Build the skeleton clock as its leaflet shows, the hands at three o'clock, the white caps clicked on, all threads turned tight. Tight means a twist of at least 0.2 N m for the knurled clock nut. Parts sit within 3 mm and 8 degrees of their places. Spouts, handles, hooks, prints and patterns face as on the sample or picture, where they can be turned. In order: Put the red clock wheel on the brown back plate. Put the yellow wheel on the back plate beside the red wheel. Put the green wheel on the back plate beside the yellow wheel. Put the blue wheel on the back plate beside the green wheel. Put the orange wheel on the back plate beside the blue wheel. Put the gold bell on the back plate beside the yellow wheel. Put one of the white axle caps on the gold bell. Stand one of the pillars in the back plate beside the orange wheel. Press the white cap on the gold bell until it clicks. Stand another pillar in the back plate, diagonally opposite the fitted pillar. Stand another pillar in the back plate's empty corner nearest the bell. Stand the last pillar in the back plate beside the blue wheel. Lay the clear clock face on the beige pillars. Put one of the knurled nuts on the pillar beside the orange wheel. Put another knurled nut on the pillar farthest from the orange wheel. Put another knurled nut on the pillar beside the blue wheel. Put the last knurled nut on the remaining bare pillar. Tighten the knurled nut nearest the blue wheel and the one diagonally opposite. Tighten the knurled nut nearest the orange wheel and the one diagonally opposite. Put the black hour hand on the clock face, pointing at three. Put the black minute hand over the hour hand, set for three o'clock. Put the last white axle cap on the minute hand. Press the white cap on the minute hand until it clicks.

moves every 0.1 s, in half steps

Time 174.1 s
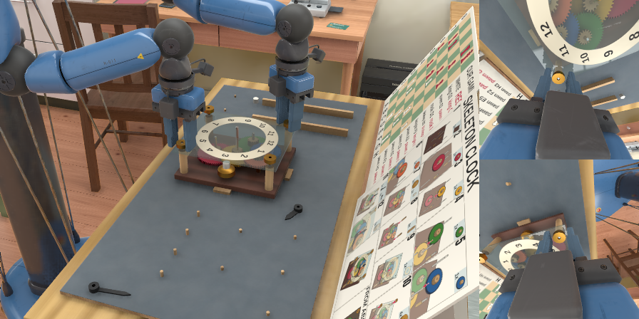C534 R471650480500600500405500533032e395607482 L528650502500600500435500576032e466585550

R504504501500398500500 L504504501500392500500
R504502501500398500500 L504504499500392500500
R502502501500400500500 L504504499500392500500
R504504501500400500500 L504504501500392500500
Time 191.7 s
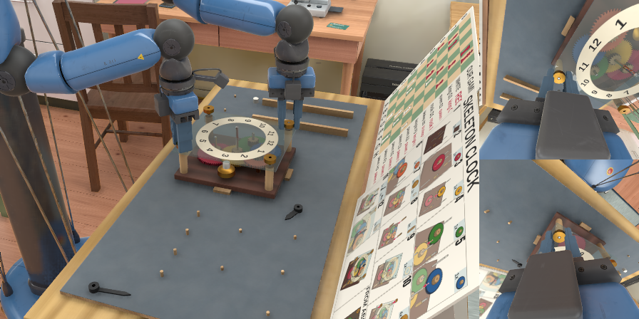C534 R472650480500600500457500590024e395607482 L528650502500600500400500502023e466585550

hold
hold
R501504503500500500510 L502504501500502500510
R501504503500500500508 L502504501500502500509
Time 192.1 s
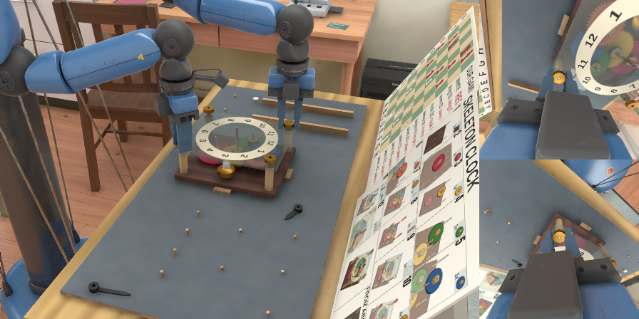C534 R472650480501600500457500590024e395607482 L528650502500600500400500508023e466585550

hold
R502502501
hold
hold
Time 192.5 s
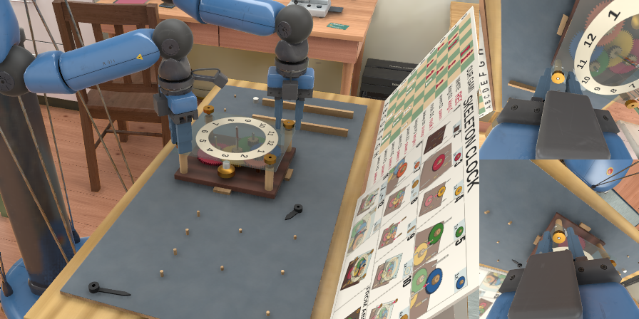C534 R471650480501600500457500590032e395607482 L528650502500600500400500509032e466585550

hold
hold
hold
R506484500500496500500 L501484503500496500500
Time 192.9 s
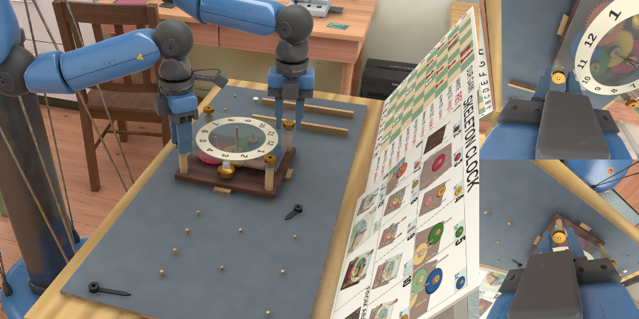C534 R471650480500600500457500590032e395607482 L528650502500600500400500509032e466585550

R513466492500488500500 L492466510500490500500
R539470469500478500500 L467472533500478500500
R567484450499468502500 L442486555500468500500
R586494446499464502500 L423496561499464502500
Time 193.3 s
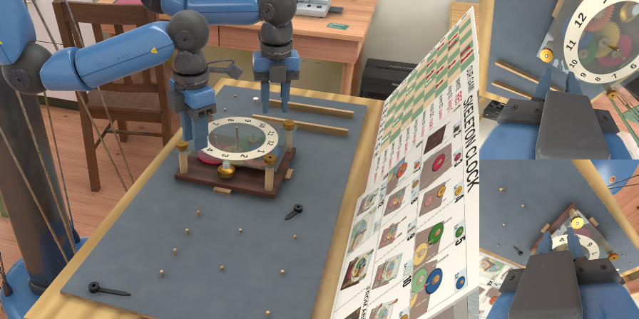C534 R482643471500600501440499580032e405605481 L518643510501600500400501490032e457593556

R597498450498462499500 L412500555499462502500
R602500465498462499500 L405502540499462502500
R607500481500462500500 L398502523501462503500
R606500496500462500500 L400502506502462501500
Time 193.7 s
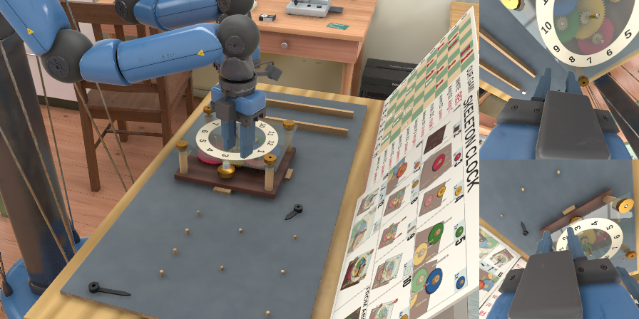C534 R504643464499600501419499559032e425598477 L496643517501600500408501462032e440603567

R598502506498464499500 L410504497500462500500
R572510511498464499500 L436512496499462502500
R545518510501464498500 L463518497499464502500
R523520506501470498500 L484518498499472502500
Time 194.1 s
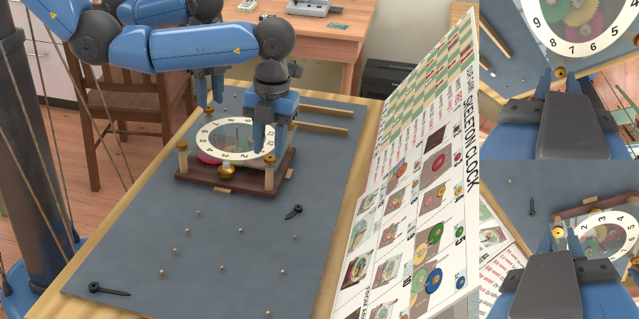C534 R517644465500600500406499535032e440588476 L484645516501600500422501438032e430606572

R509516503498480499500 L498514499499480502500
R504512501500490500500 L502510501
R504506501
R504504501500500500500
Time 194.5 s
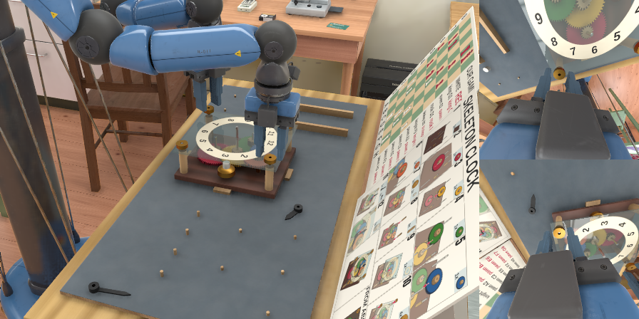C534 R517646466500600500404500528032e440588476 L483646516500600500426500433032e429606573

hold
hold
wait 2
R506506500
hold
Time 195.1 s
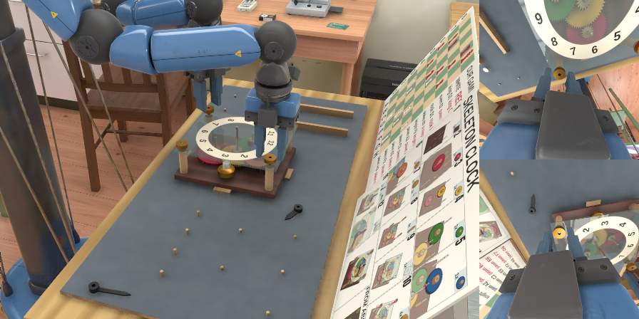C534 R517646466500600500404500529032e440588476 L483646516500600500426500433032e429606573

hold
hold
R504516501 L502516501500498500500
R503526499 L502528501
R503520499 L502522501
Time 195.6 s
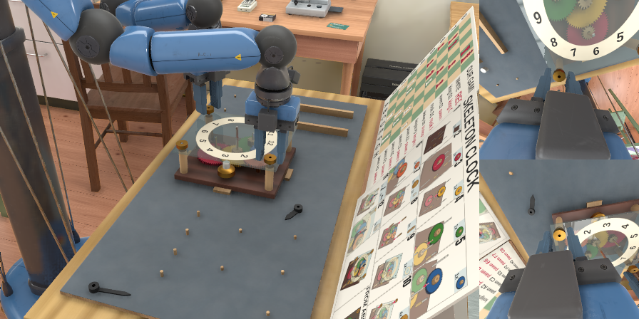C534 R517648465500600500404500529032e440588476 L483648516500600500426500433032e429606573

L504508501499500502500
hold
hold
hold
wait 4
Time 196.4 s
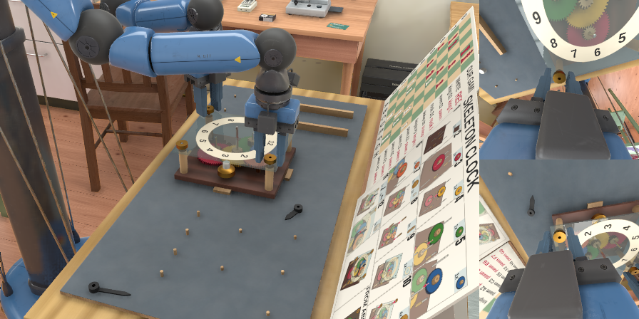C534 R517649465500600500404500529032e440588476 L483649516500600500426500433032e429606573

R504504501500508500468 L503502503500508500468
R504504501498522499500 L503502503500522500500
R504504501498552499500 L502504501500554500500
R504504501500584500500 L502504501500588500500
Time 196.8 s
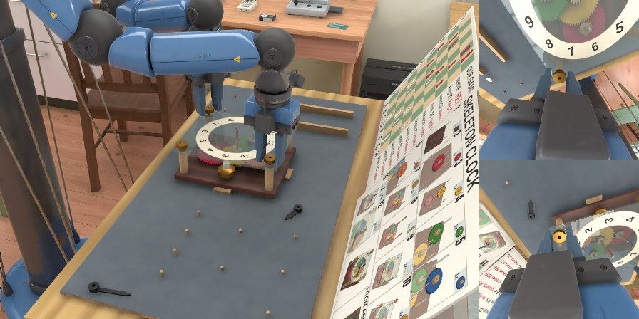C534 R517649465500600499412500548025e440588476 L483649516500600500413500450032e429606573

R504504501500596500500 L504502501500602500500
R504504501500598500500 L504502501500604500500
R504504501500598500500 L504504501500604500500
R504504501500592500500 L504504501500604500500
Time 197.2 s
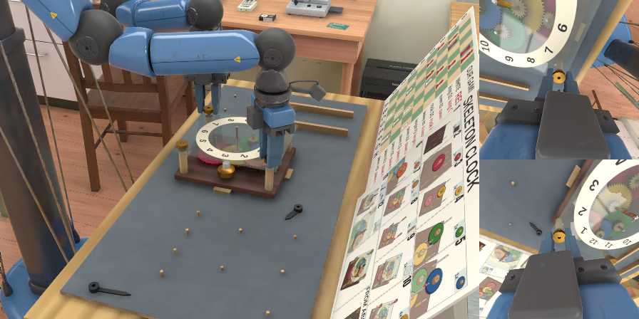C534 R517649465500600500468500595024e440588476 L483649516500600500404500527024e429606573

R504504501500558500500 L504504501500606500500
L503504503500606500500
L503504503500604500500
L503504503500604500500
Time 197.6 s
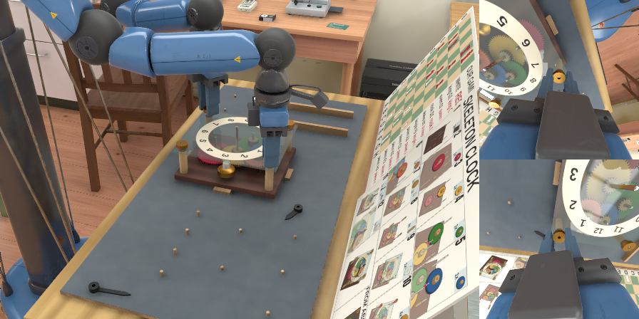C534 R517649465500600500493500600024e440588476 L483649516500600500453500588024e429606573

L501504503500604500500
L501504503498606499500
L501504503498606499500
L503504503500598500500
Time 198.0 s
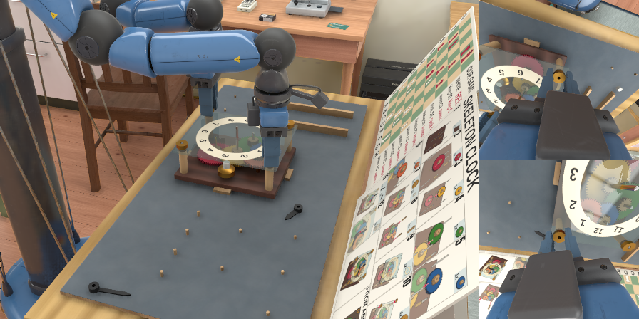C534 R517649465500600500493500600024e440588476 L483649516500600499532500595024e429606573

L503504503500560500500
L502504505500520500500
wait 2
L503502503500500500500
hold
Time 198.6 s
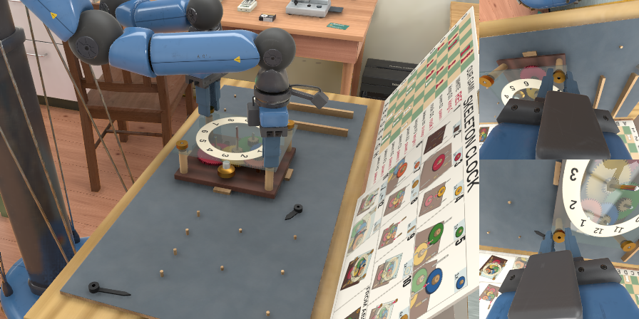C534 R517649465500600500493500600024e440588476 L483649516501600499556500583024e429606573

hold
hold
R504504501500494500510 L503504503500490500510
R504504501500480500508 L502504505502476501508
R504504501499446502500 L502504505502444501500
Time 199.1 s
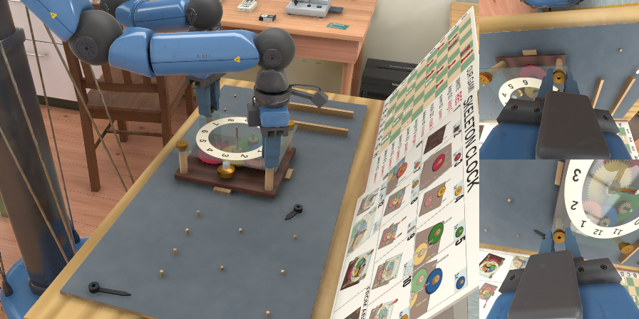C534 R517649465500600500486500599024e440588476 L483649516501600500549500587024e429606573

R504504501499414502500 L502504505499414502500
R506504502500402500500 L502504505499400502500
R506504502502400501500 L504502501500398500500
R504504501500400500500 L502502501502400501500
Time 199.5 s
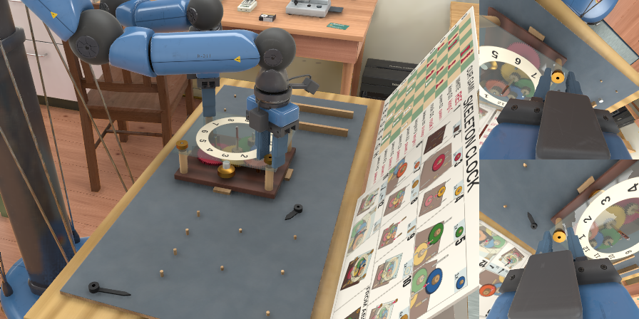C534 R517649465500600500425500566032e440588476 L483649517500600500480501598032e429606573

R504504501500398500500 L502502501500400500500
R504504501500398500500 L504504501500400500500
R504504501500400500500 L504504501500398500500
R504504501499400502500 L504502501500398500500
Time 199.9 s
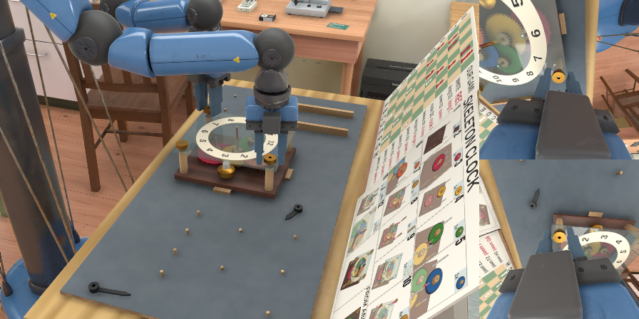C534 R517649465501600500400501494032e440589476 L483649516501600500417500556032e429606573

R506504502499400502500 L502502501499400502500
R506504502500400500500 L502504501499400502500
R504504501500398500500 L504504501500400500500
R504504499500398500500 L504504501500398500500
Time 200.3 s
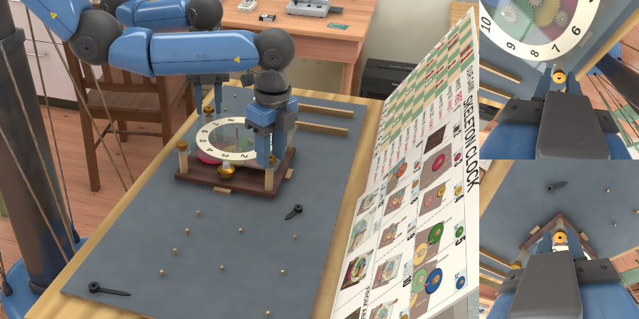C534 R517649465500600500433500426032e440588476 L483649516500600500402500482032e429606573

R504504501500400500500 L502504501499398502500
R504504501500400500500 L501504503499400502500
R504504501499398502500 L503502503500400500500
R504504501499400502500 L504502501500400500500
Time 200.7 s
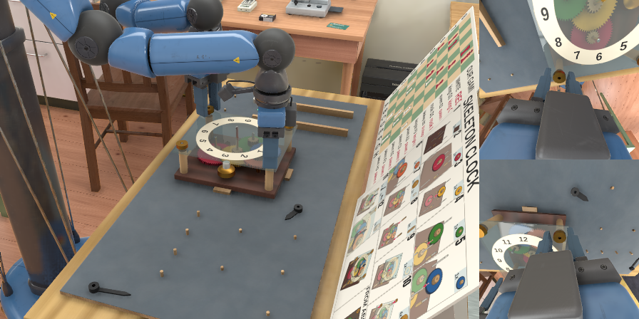C534 R517649465500600500505500400032e440588476 L483649516500600500443500418032e429606573

R506504502500400500500 L504504501500400500500
R504504501500400500500 L504504501499398502500
R504504501500400500500 L502504501499398502500
R504504501500398500500 L504502501500400500500
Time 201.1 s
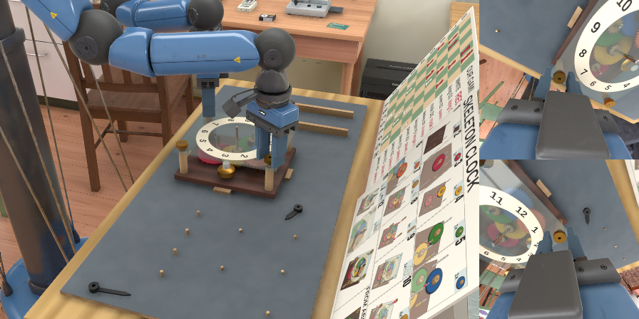C534 R517649465500600500573500432032e440588476 L483649516500600500517500401032e429606573

R504504501500398500500 L504502501500400500500
R504504499500400500500 L504504501500400500500
R504504499500400500500 L503504503500398500500
R504504501500400500500 L502502501500398500500
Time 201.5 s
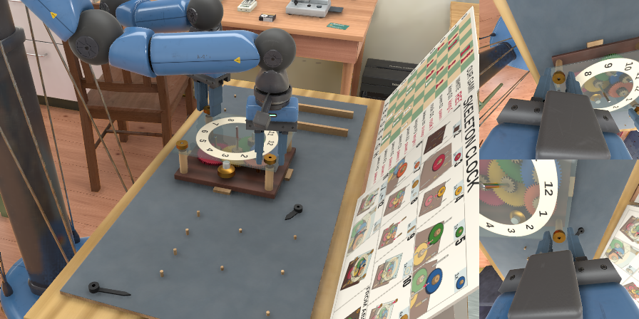C534 R517649465500600501600500503032e440588476 L483649516500600500581500442032e429606573

R504504501500398500500 L502502501499400502500
R506504502500398500500 L504504501499400502500
R506504502500400500500 L504504501500400500500
R504504501500400500500 L504502501500398500500
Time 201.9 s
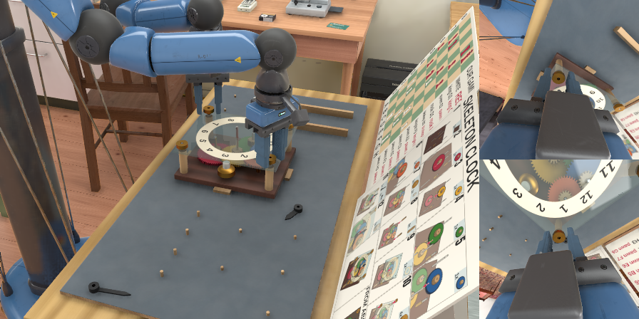C534 R517649465500600501569500572032e440588476 L483649516500600500599500516032e429606573

R504504501500406500500 L503504503500406500500
R504504501498442499500 L503504503500442500500
hold
R504504501500498500500 L502502501500498500500
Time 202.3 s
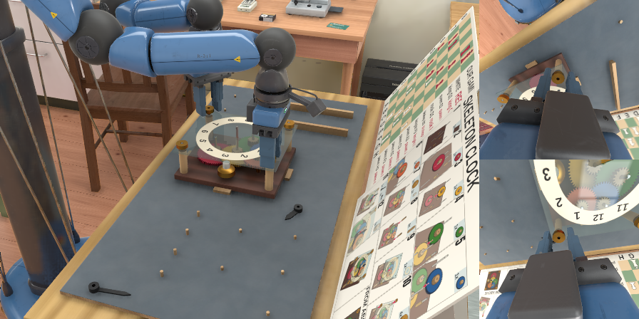C534 R517649465500600500530500595032e440588476 L483649516500600500582500557032e429606573

hold
R504504499500502500468 L504504501500502500468
R504504499500508500500 L504504501500508500500
R504506501499520502500 L504504501500520500500
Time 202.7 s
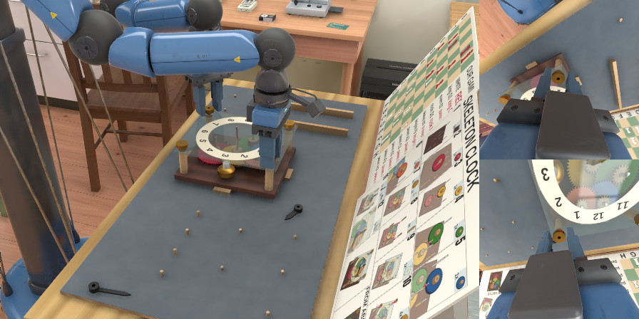C534 R517649465500600500535500594032e440588476 L483649516501600500584500554032e429606573

R504506501499556502500 L504502501499554502500
R506504502500592500500 L502502501499586502500
R506504502500606500500 L504504501500598500500
R506504502500608500500 L503504503500600500500
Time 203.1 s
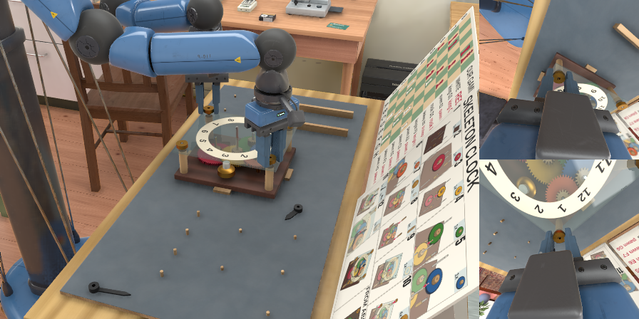C534 R517649465499600500586501550024e440588476 L483649516500600499600500492024e429606573

R506504502500608500500 L503504503500600500500
R506504502500608500500 L503504503500600500500
R506504502500608500500 L503504503500602500500
R506504502500608500500 L503504503500602500500
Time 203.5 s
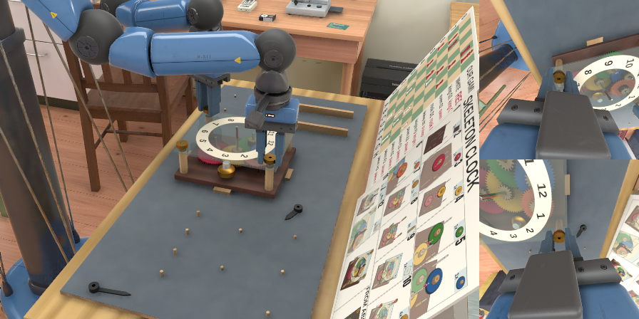C534 R517649465500600500595501470024e440588476 L483649516500600500565500424024e429606573

R506504502500608500500 L503504503500600500500
R506504502500608500500 L503504503500600500500
R506504502500608500500 L503504503500602500500
R506504502500608500500 L503504503500602500500
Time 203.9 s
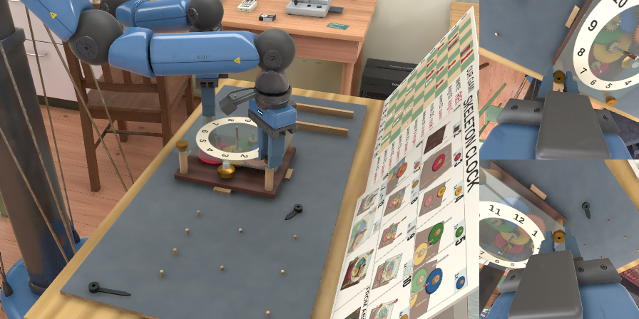C534 R517649465500600501542500409024e440588476 L483649516500600500493500400024e429606573

R506504502500608500500 L503504503500600500500
R506504502500608500500 L503504503500600500500
R506504502500608500500 L502504505500602500500
R506504502500608500500 L502504505500602500500
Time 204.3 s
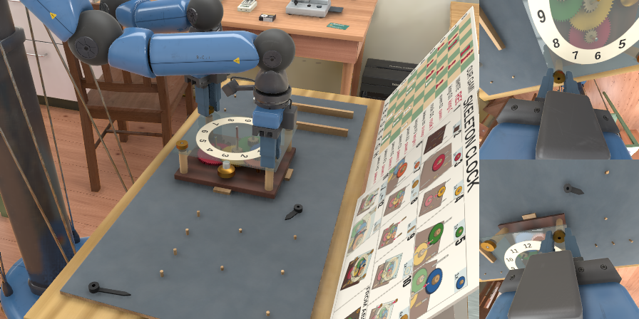C534 R517649465500600500461500408024e440588476 L483649516500600500425500434024e429606573

R506504502500608500500 L502504505500600500500
R506504502500608500500 L505504504500600500500
R506504502500608500500 L503504503500602500500
R506504502500608500500 L504504501500600500500
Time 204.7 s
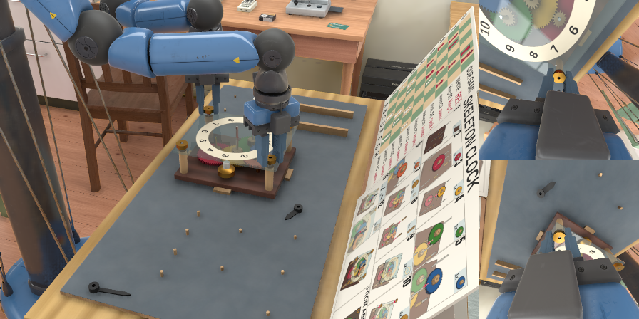C534 R517649465500600500406500466024e440588476 L483649516500600500400500505022e429606573

R506504502500608500500 L503504503500600500500
R506504502500608500500 L503504503500602500500
R506504502500608500500 L503504503500602500500
R506504502500608500500 L503504503501602498500
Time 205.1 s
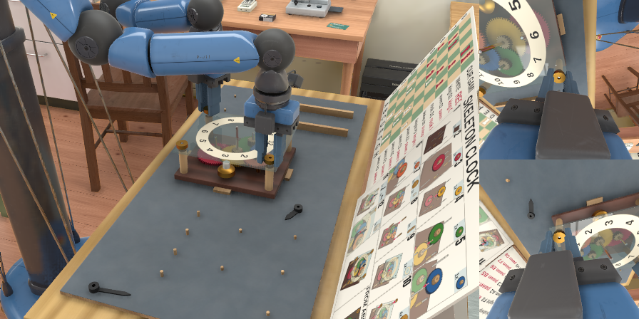C534 R517649465500600500412500547024e440588476 L483649516500600500433500574022e429606573

R506504502500608500500 L503504503501600498500
R506504502500610500500 L503504503500600500500
R506504502500610500500 L503504503500602500500
R506504502500600500500 L503504503500602500500
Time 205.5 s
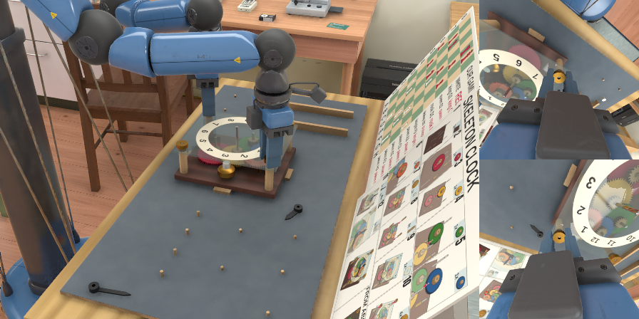C534 R517649465500600500475500597024e440588476 L483649516501600500504500600022e429606573

R506504502500560500500 L503504503500600500500
R506504502500520500500 L503504503500594500500
R506504502500504500500 L503504503500558500500
L502504505500520500500
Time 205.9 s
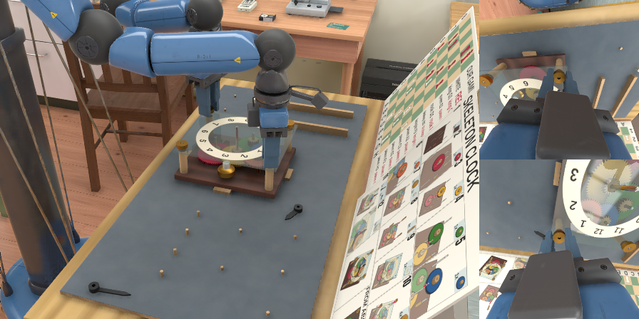C534 R517649465500600500493500600024e440588476 L483649516500600499555500583022e429606573

hold
hold
L503502503500500500500
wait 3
R506504502500492500510 L503504503500490500510
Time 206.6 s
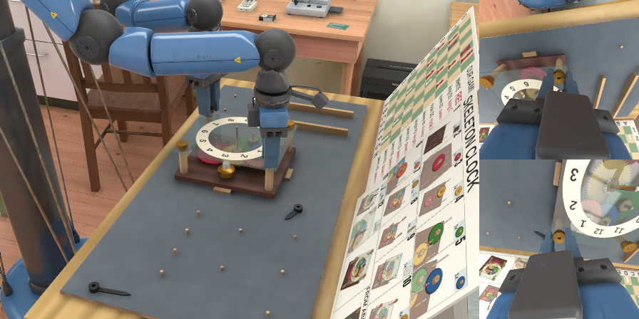C534 R517649465500600500492500600024e440588476 L483649516501600499556500583022e429606573

R506504502500478500508 L502504505500476500509
R506504502500444500500 L502504505500444500500
R506504502500408500500 L503504503499414502500
R504504501500394500500 L504502501499400502500
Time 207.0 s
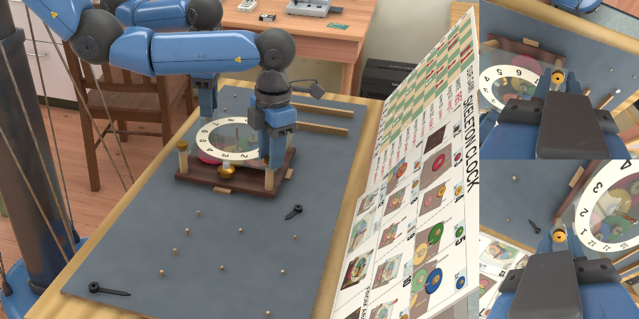C534 R517649466500600499444501583032e440588476 L483649517500600499510501600031e429606573

R502504501500392500500 L504502501500398500500
R502504501499392502500 L503502499500400500500
R504504501499392502500 L502504501500400500500
R506504502502392501500 L504504501502400501500
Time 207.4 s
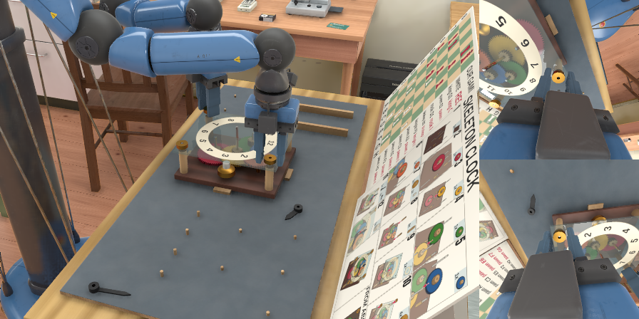C534 R517649465500600500401500514032e440588476 L483649516501600500437500578031e428606573

R504506501502392501500 L504504501499398502500
R504504499500394500500 L504502501499400502500
R504504501500392500500 L501502503500400500500
R504504501500392500500 L502504501500398500500
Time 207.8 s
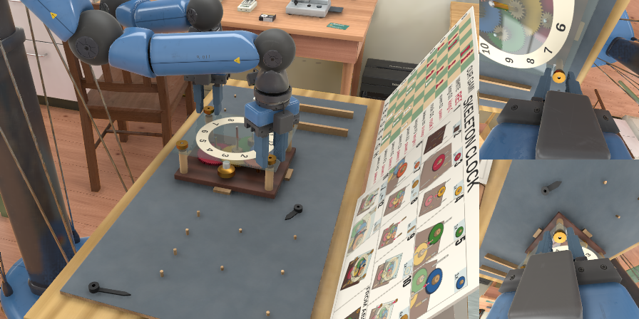C534 R517649465500600500423501436032e440588476 L483649516500600500401500511031e429606573

R504504501500392500500 L502504501500400500500
R504504501500392500500 L504502501500400500500
R504504501500392500500 L504502501499398502500
R506504502500392500500 L504504501499398502500
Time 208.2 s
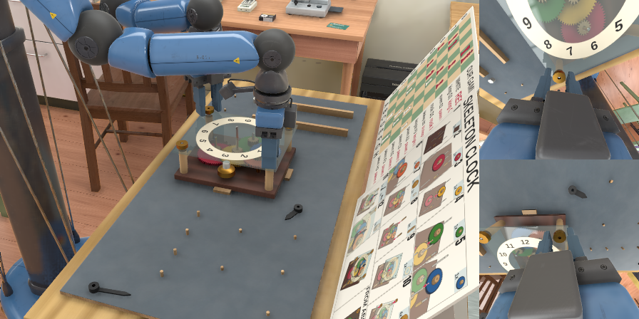C534 R517649465500600501495501400032e440588476 L483649516500600500422500438031e429606573

R506504502500392500500 L504504501500400500500
R504504501498392499500 L504504501500400500500
R504504501498392499500 L501504503499400502500
R504504501500392500500 L501502503499398502500
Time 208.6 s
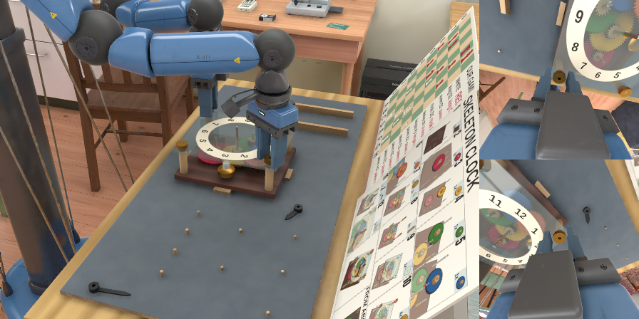C534 R517649465500600500571500430032e440588476 L483649516499600500488500401031e429606573

R504504501499392502500 L504502501500398500500
R504504501499392502500 L504504501500400500500
R504504501500392500500 L504504501500400500500
R504504499500392500500 L504504501500400500500
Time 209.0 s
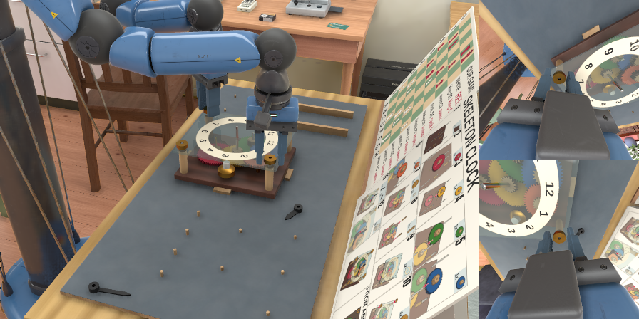C534 R517649465500600500600500505032e440588476 L483649516500600500561500421031e429606573

R504504499500392500500 L504502501500398500500
R506504502500392500500 L502502501499398502500
R504504501500392500500 L502502501499400502500
R504504501500392500500 L503504503500400500500
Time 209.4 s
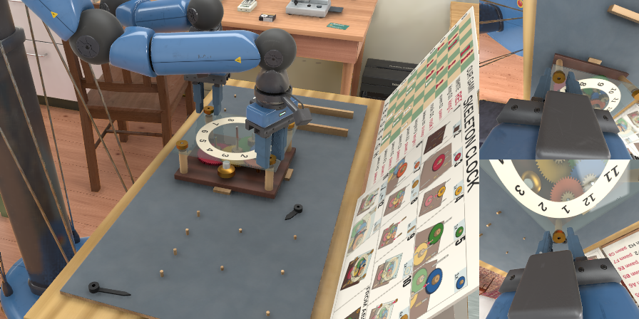C534 R517649465499600500563500577032e440588476 L483649516500600499599500487031e429606573

R504504499500400500500 L503504503500398500500
R504504501500438500500 L504504501500400500500
R504504501 L504502501500406500500
L504502501500442500500
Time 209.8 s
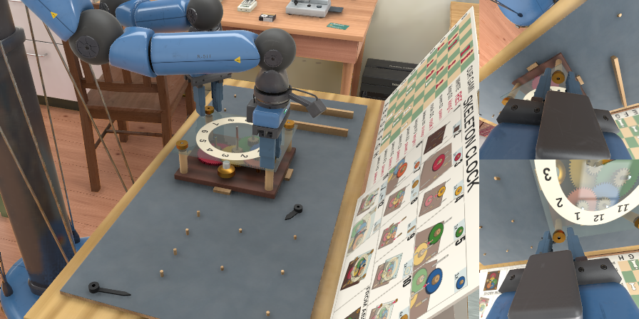C534 R517649465500600500530500595032e440588476 L483649516500600499584500555031e429606573

R506504502500500500500
hold
hold
R504504499500508500468 L502504501500508500468
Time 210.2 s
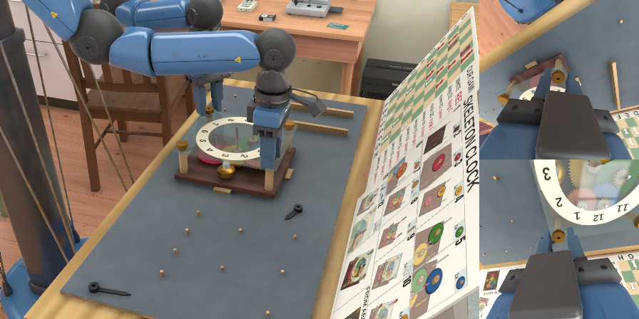C534 R517649465500600500531500595032e440588476 L483649516500600500582500557031e429606573

R504504499500522500500 L502504501500520500500
R504504501500554500500 L504504501500554500500
R504504501499584502500 L504504501500586500500
R503504503499598502500 L504504501500598500500
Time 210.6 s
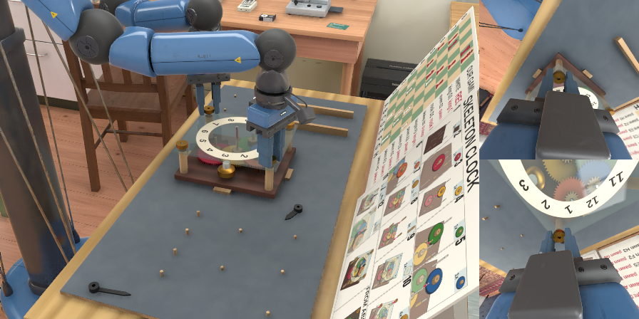C534 R517649465499600500572500570023e440588476 L483649516500600500599500512024e429606573

R503504503500602500500 L504504501500600500500
R505504504500600500500 L504504501500600500500
R505504504500600500500 L504504501500602500500
R505504504500602500500 L503504503500602500500
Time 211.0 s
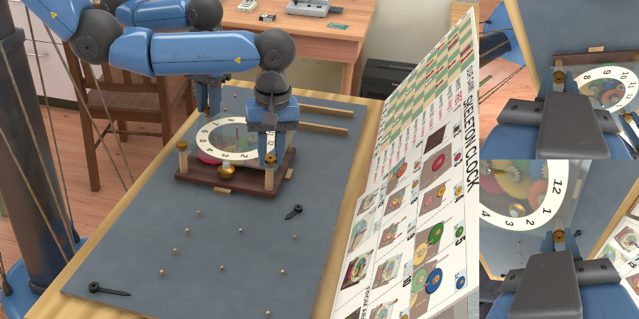C534 R517649465500600500600500499023e440588476 L483649516500600500579500438024e429606573

R505504504500602500500 L503504503500600500500
R505504504500600500500 L503504503500600500500
R505504504500600500500 L501504503500602500500
R506504502500600500500 L501504503500602500500
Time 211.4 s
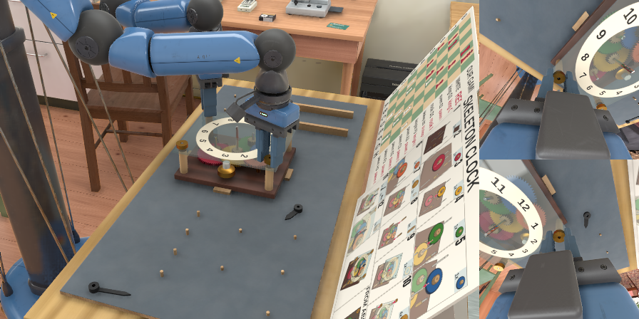C534 R517649465500600500571500430023e440588476 L483649516500600500513500401024e429606573

R508504503500602500500 L501504503500602500500
R508504503500602500500 L503504503502600501500
R508504503500600500500 L503504503502600501500
R508504503500600500500 L503504503499602502500
